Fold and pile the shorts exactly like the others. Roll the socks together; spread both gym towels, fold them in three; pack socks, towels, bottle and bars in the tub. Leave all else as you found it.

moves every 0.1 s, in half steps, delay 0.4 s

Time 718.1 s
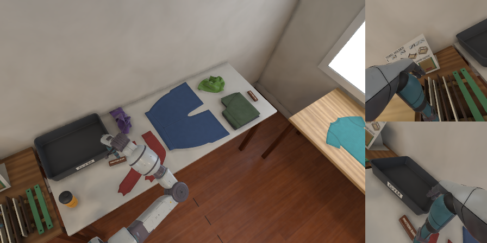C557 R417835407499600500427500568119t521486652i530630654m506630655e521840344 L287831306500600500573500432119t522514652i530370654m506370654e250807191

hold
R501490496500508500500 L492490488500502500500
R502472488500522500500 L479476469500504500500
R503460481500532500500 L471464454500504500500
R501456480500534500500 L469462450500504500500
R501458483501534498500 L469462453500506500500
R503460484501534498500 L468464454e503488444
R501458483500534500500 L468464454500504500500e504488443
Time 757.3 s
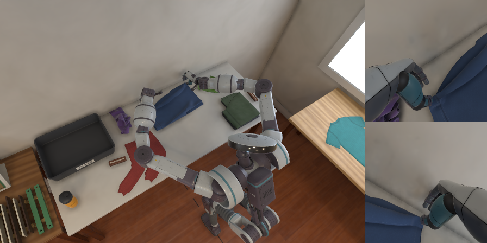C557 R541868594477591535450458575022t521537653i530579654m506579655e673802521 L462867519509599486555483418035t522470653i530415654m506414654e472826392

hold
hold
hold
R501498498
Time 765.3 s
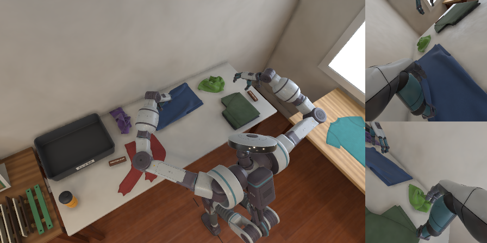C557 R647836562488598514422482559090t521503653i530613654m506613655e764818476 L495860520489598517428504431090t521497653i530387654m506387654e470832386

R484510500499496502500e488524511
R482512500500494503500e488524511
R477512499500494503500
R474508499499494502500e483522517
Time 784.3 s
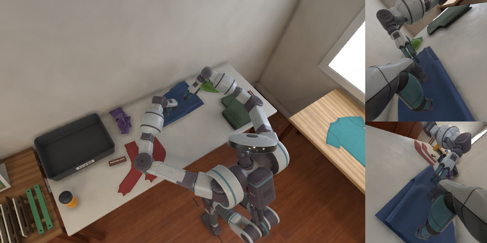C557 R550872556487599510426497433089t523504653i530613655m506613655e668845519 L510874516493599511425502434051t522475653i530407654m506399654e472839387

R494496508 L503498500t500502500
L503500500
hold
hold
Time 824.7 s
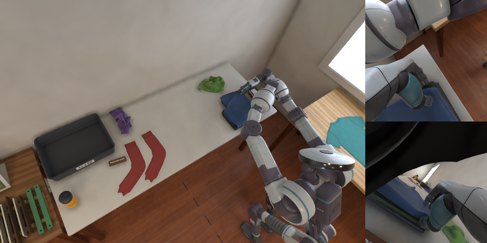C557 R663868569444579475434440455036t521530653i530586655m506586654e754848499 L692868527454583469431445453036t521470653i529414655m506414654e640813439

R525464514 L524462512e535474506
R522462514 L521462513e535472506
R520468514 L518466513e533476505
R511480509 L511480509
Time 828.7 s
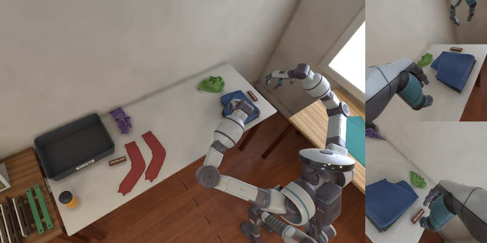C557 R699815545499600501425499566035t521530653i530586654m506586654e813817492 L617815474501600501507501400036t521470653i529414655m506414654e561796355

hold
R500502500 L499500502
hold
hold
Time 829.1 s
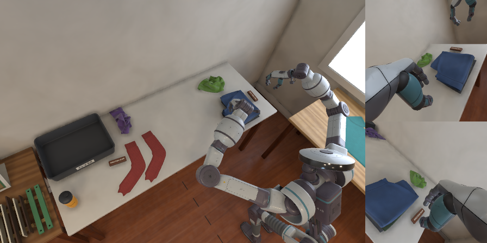C557 R699815545500600501425500566035t521530653i530586654m506586654e813817492 L617815474500600500507500400036t521470653i529414655m506414654e561796355

L498500499
hold
hold
B500501500
B500503500
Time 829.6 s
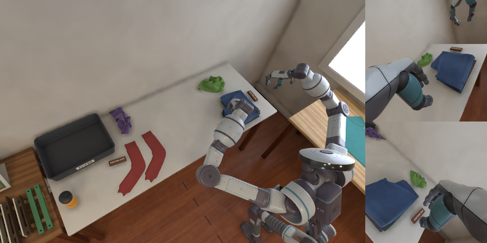C557 R699816545500600501425500566035t521530653i530586654m506586654e813817492 L617815474500600500507500400036t521470653i529414655m506414654e561796355

B501505500
B501506500
B501508500
B501510500
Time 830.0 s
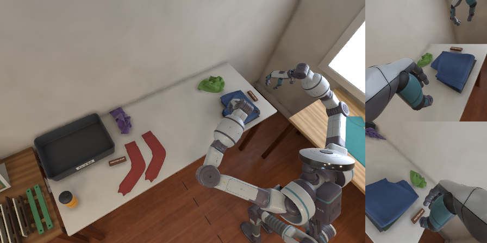C557 R699816545500600501425500566035t521530653i530586654m506586654e813817492 L617815474500600500507500400036t521470653i529414655m506414654e561796354

B501512500
B502514500
B502516500
B502518500
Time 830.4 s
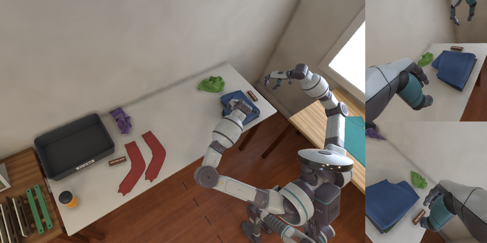C557 R697816543500600501425500566035t521530653i530586654m506586654e810817491 L614815473500600500507500400036t521470653i529414655m506414654e559796353

B502519500
B502521499
B503523499
B503524500
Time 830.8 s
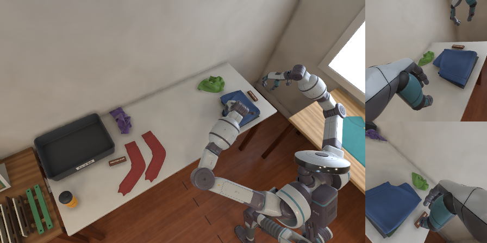C557 R691816540500600501425500566035t521530653i530586654m506586654e805817488 L608815470500600500507500400036t521470653i529414655m506414654e553796351

B503526500
B503527500
B503529500
B503530500
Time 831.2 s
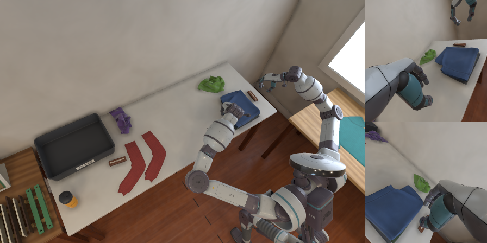C557 R685816537500600501425500566035t521530653i530586654m506586654e798817484 L602815466500600500506500400036t521470653i529414655m506414654e546796347

B504531499
B504532499
B504534500
B504535500
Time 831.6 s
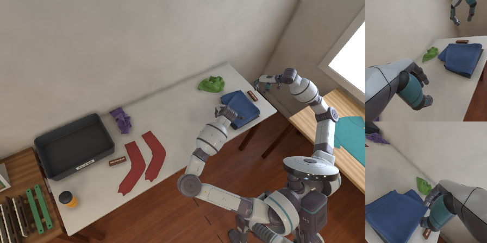C557 R673816530500600501425500566035t521530653i530586654m506586654e787817479 L590815460500600500507500400036t521470653i529414655m506414654e535796341

B504536500
B504537500
B505538500
B505538500
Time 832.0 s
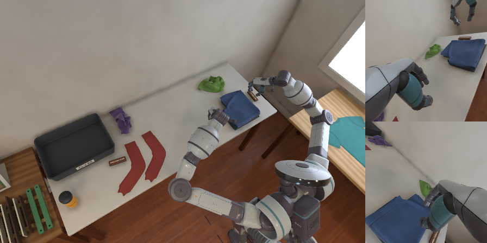C557 R660816524500600500425500566035t521530653i530586654m506586654e775817472 L578815454500600500506500400036t521470653i529414655m506414654e523796335

B505539499
B504540499
B504541500
B504541500
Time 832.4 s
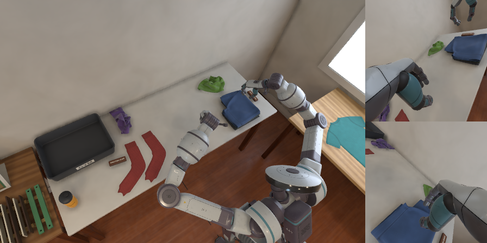C557 R646815517500600501425500566035t521530653i530586654m506586654e761817465 L563815447500600500506500400036t521470653i529414655m506414654e509796328

B505541500
B505541499
B505541500
B505542500
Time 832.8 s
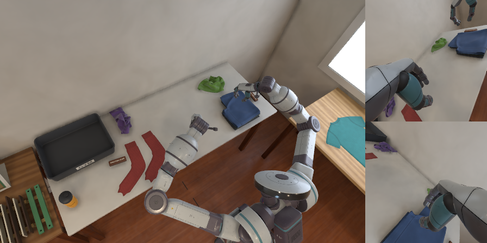C557 R631815509500600501425500566035t521530653i530586654m506586654e746817457 L548815439500600500506500400036t521470653i529414655m506414654e494796320

B505542500
B505542499
B505541499
B505541500
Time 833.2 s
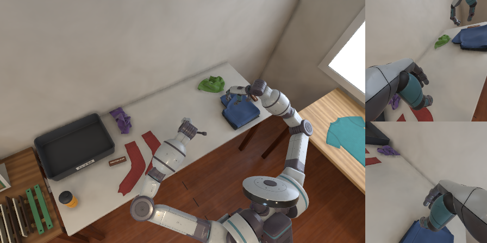C557 R615816501500600501425500566035t521530653i530586654m506586654e731817449 L532815431500600500506500400036t521470653i529414655m506414654e478796313

B505541500
L500500500 B504540500
B504540499
B505539500
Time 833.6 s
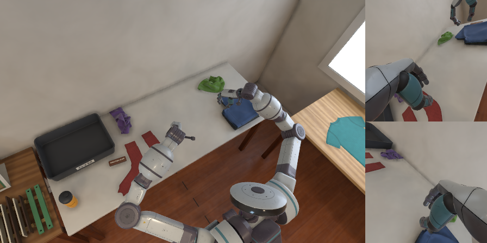C557 R600815493500600501425500566035t521530653i530586654m506586654e715817440 L517815423500600500506500400036t521470653i529414655m506414654e462796305

B505539500
B504538500
B504537499
B504536499
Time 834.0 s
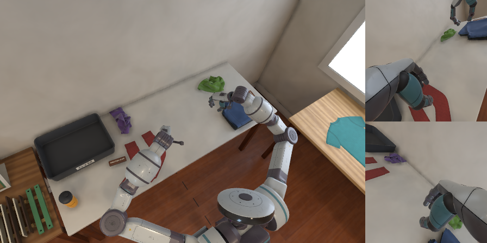C557 R586816486500600501425500566035t521530653i530586654m506586654e699817432 L503815416500600500506500400036t521470653i529414655m506414654e446796297

B504535500
B504534500
B504533500
B504531500
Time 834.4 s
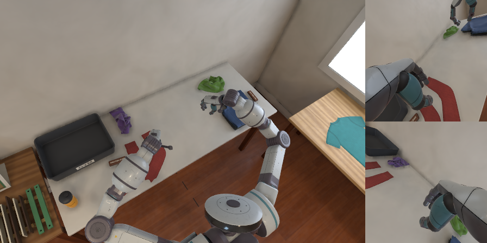C557 R570815477500600501425500567035t521530653i530586654m506586654e685817425 L487815408500600500506500400036t521470653i529414655m506414654e432796289

B504530500
B503529500
B503528499
B503526499
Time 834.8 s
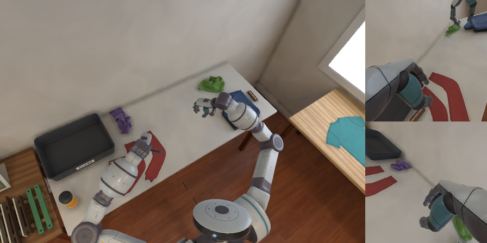C557 R557816471500600501425500567035t521530653i530586654m506586654e672817418 L474815401500600500506500400036t521470653i529414655m506414654e419796283

B503524500
B503523500
B502521500
B502519500
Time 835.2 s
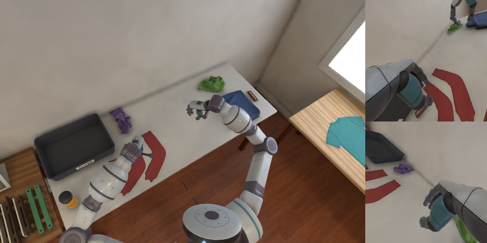C557 R547815465500600501425500567035t521530653i530586654m506586654e661817412 L463815396500600500506500400036t521470653i529414655m506414654e408796277

B502518500
B502516500
B502514500
B501512500
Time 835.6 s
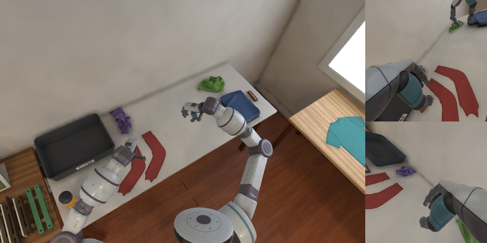C557 R538816461500600501425500567035t521530653i530586654m506586654e652817408 L455816392500600500506500400036t521470653i529414655m506414654e399796273

B501511500
B501509500
B501507500
B501505500
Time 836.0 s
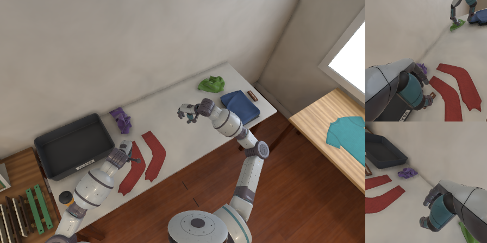C557 R532816458500600501425500567035t521530653i530586654m506586654e646817405 L449815389500600500506500400036t521470653i529414655m506414654e392796270

hold
hold
hold
R467516493500504500500 L499518489500506500500
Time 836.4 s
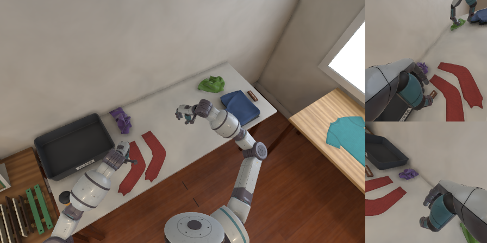C557 R529815456500600501425500567035t521530653i530586654m506586654e642817403 L446815387500600500506500400036t521470653i529414655m506414654e389796268

R431532486500508500500 L495538478500514500500
R409542480500510500500 L489550472501518498500
R411540481502510501500 L488550474501518498500
R416540481502510501500e443508520 L494548474501516498500
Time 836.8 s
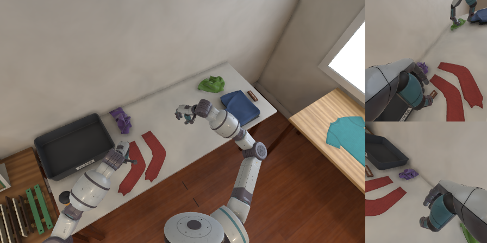C557 R529816456500600501426499567035t521530653i530586654m506586654e642817403 L446816387500600500505500400036t521470653i529414655m506414654e388796268

R419538484502510501500e442506519 L496546473500516500500
R418538482502510501500e440510517 L495546472500518500500
R415540483502510501500 L492546472501518498500
R415540483503510500500 L492548472501516498500
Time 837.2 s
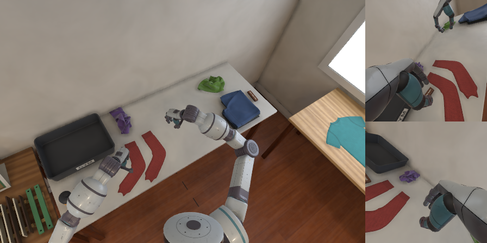C557 R512823453500600500430499572035t521530653i530586654m506586654e631820407 L444825382500600501494501400036t521470653i529414655m506414654e386803261

R416540481503510500500 L494548474500516500500e495522466
R418538482502510501500 L494546474500516500500e496520468
R418538482502510501500 L494546474501518498500e496524462
R416538481502510501500 L494548474501518498500
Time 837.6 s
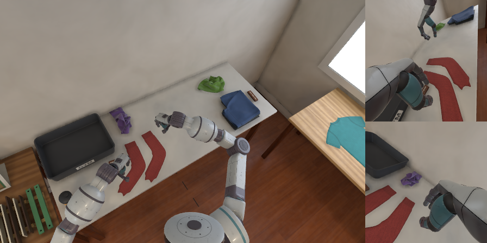C557 R493832449499600501437499577035t521530653i530586654m506586654e618822411 L443836375501600502480502402036t521470653i529414655m506414654e384810253

R416540481502510501500e425508504 L494548474500516500500
R418540482502510501500 L492548472500516500500
R418538482502510501500 L494546474501516498500
R416540481502510501500 L494546474501516498500
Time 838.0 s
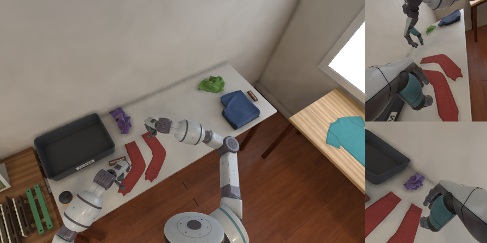C557 R475841445499600502443498582035t521530653i530586654m506586654e602825413 L442845370501600503468503405036t521470653i529414655m506414654e383815245

R421540482502510501500 L495546475500516500500
R441544486e448514493 L496540483498510499500
R464548493503502500500 L500530494
R478548495 L502526501
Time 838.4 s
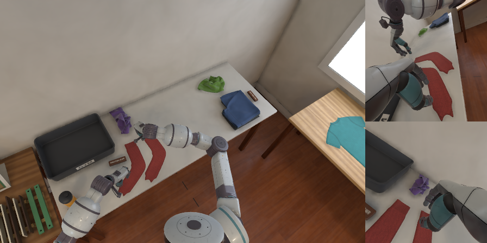C557 R459848441499600502448498586035t521530653i530586654m506586654e585828414 L441854365501600503458503409036t521470653i529414655m506414654e382820238

R478552495502500501500 L502526501e500504494
R474552494 L500528500
R477546493 L498526499
R487530494 L500516500
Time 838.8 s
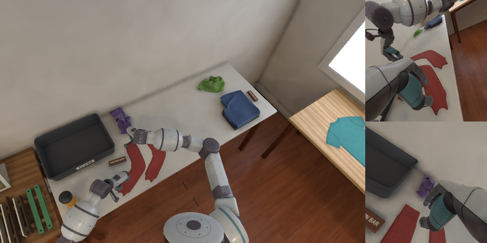C557 R446858438499600503453497588035t521530653i530586654m506586654e573831412 L440863361502600503452504413036t521470653i529414655m506414654e382824234

hold
hold
hold
hold
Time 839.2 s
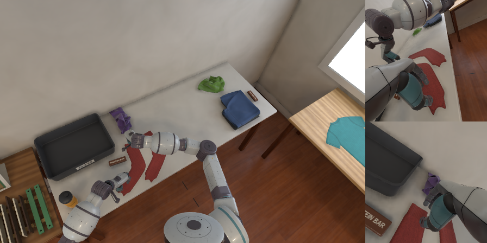C557 R441868437499600503453497588035t521530653i530586654m506586654e569836411 L440869361502600503452503412036t521470653i529414655m506414654e382825234

hold
R499500502 L500502500
L500502500
R499500502
hold
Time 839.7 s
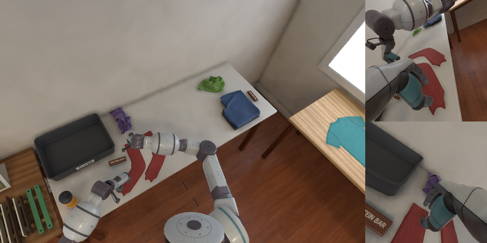C557 R441869437498600503453497588035t521530653i530586654m506586654e569837410 L440869361502600503452503412036t521470653i529414655m506414654e382826234

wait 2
R500518500 L503520500
R498536499e504514498 L506538500
R497548497e504518498 L508548499
R497544497e503518497 L507542501
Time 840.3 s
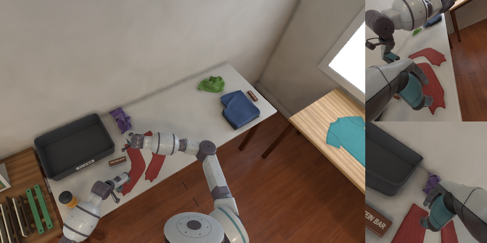C557 R440869437498600503452497588035t521530653i530586654m506586654e568837410 L440869361502600503452503412036t521470653i529414655m506414654e382826234

R498530499 L506528500
R500514500 L503514500
R500506500 L501508498
R500506500 L500508500
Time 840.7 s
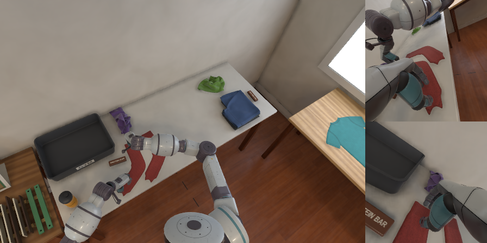C557 R440875437499600503452497588035t521530653i530586654m506586654e569840410 L441876361502600503452503412036t521470653i529414655m506414654e383828234

R500508500 L500508500
R500510500 L500506500
hold
L499508502
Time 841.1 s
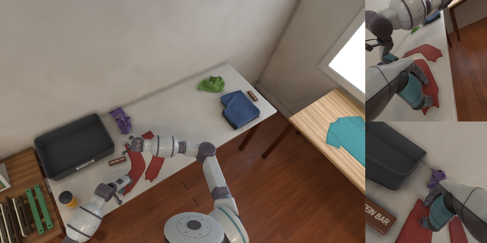C557 R440880437498600503453496588035t521530653i530586654m506586654e569842410 L441880361502600503452503412036t521470653i529414655m506414654e383830234

Rt500499501
hold
hold
Rt500502500i500497500m500497500 Lt500496500i500503500m500503500
Rt500505500i500495500m500495500 Lt500495500i500505500m500505500
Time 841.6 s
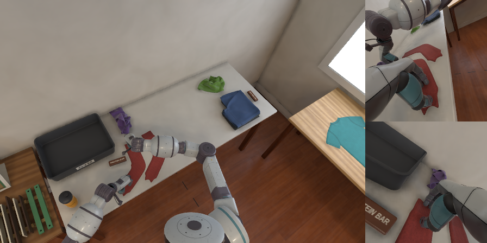C557 R440880437498600503453497588035t521531653i530586654m506586654e569842410 L441880361502600503452503412035t521470653i529414655m506414654e383830234

Rm500495500 Lt500495500i500505500m500505500
Rt500505500i500495500m500495500 Lt500495500i500505500m500505500
Rt501506500i500495500m500495500 Lt500495500i500505500m500505500
Ri500495500m500495500 Li500505500m500505500
Rt501506500i500495500m500495500 Lt501495500i500506500m500505500
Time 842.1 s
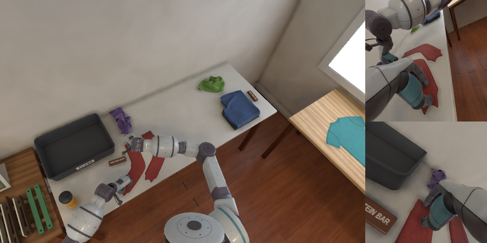C557 R440880437498600503452497588029t521533654i530582655m506582655e569842410 L441880361501600503452503412030t521467653i529417655m506417654e383830234

Rt500507500i500495500m500495500 Lt501495500i500506500m500505500
Rt500507499i500495500m500495500 Lt501495500i500506500m500505500
Rt500507499i500495500m500495500 Lt500495500i500507500m500505500
Rt500507499i500495500m500495500 Lt500495500i500507500m500505500
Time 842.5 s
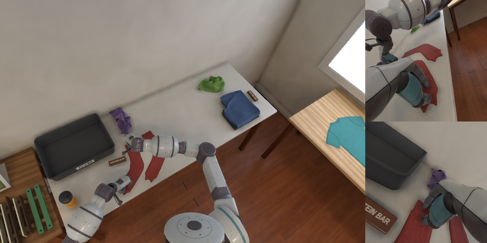C557 R440880437498600503452497588019t521537654i530577655m506576655e569842409 L441880361501600503452503412020t521463653i529423655m506423655e383830234

Ri500494500m500495500 Lt500494500i500508499m500505500
Rt500505500i500494500m500494500 Lt500494500i500509499m500506500
Rt500505500i500494500m500494500 Lt500494500m500506500
Rt500504500i500494499m500495500 Lm500506500
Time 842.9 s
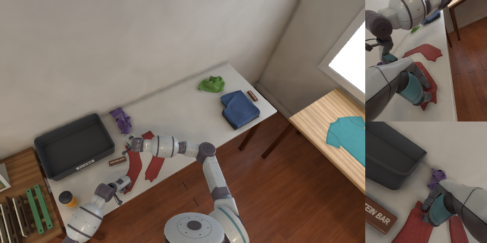C557 R440880437498600503452497588007t521543653i530571655m506570655e569842410 L441880361502600503452503412008t521458654i529429656m506429655e383830234

Rt501511497i500492497m500496498 Lt501489497i500508497m500503498
Rt502522492i499485494m500493496 Lt502478492i499516494m501507496
Rt503530488i499480492m501490495 Lt504469488i499522491m501509495
hold
